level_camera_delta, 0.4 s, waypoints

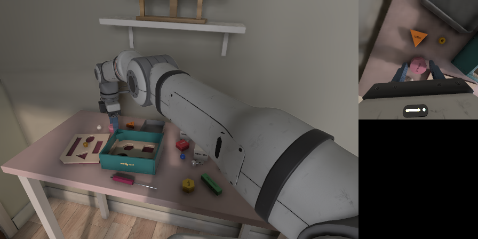R -254 447 705, 0 100 0, 47 0 -88, 58. Base. Camera 468, 2 50 87, 100 -4 0

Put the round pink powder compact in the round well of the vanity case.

R500499500500500500483 B500500500
